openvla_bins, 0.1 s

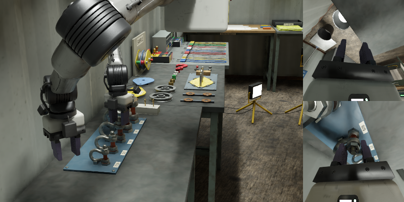R -121 71 1431, 2 95 31, 86 14 -48, 39. L -223 133 1000, 2 95 31, 83 -19 52, 38. Base. Camera 597, -2 -95 -31

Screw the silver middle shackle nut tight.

128 128 128 128 125 128 1 128 128 128 128 128 128 104 128 128 128
